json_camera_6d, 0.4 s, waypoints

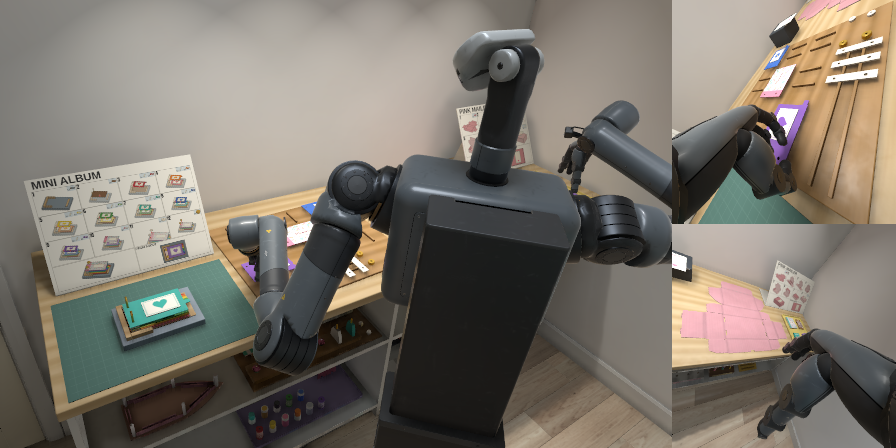R 617 -121 1246, -7 85 52, 21 -50 84, 96, tips 17 -13 122, 29 106 123, 6 107 125, -18 107 121. L -195 133 1276, -6 86 51, -10 51 -86, 11, tips 17 -26 107, 26 -64 108, 6 -44 74, -13 -40 66. Base. Camera 847, 7 -85 -52
{"right": {"position": [0.617, -0.121, 1.246], "rotation": [-0.974, -0.171, 0.148, 0.215, -0.501, 0.839], "gripper": 0.096, "thumb": [0.017, -0.013, 0.122], "index": [0.029, 0.106, 0.123], "middle": [0.006, 0.107, 0.125], "ring": [-0.018, 0.107, 0.121]}, "left": {"position": [-0.195, 0.133, 1.276], "rotation": [0.993, 0.102, -0.057, -0.101, 0.505, -0.857], "gripper": 0.011, "thumb": [0.017, -0.026, 0.107], "index": [0.026, -0.064, 0.108], "middle": [0.006, -0.044, 0.074], "ring": [-0.013, -0.040, 0.066]}, "base": [0.000, 0.000, 0.000]}

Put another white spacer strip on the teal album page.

{"right": {"position": [0.617, -0.121, 1.246], "rotation": [-0.974, -0.171, 0.147, 0.215, -0.500, 0.839], "gripper": 0.096, "thumb": [0.017, -0.013, 0.122], "index": [0.029, 0.106, 0.124], "middle": [0.006, 0.107, 0.125], "ring": [-0.018, 0.107, 0.121]}, "left": {"position": [-0.057, 0.108, 1.358], "rotation": [0.825, 0.341, -0.450, -0.560, 0.396, -0.728], "gripper": 0.012, "thumb": [0.018, -0.027, 0.107], "index": [0.025, -0.067, 0.109], "middle": [0.006, -0.044, 0.075], "ring": [-0.013, -0.040, 0.067]}, "base": [0.000, 0.000, 0.000]}
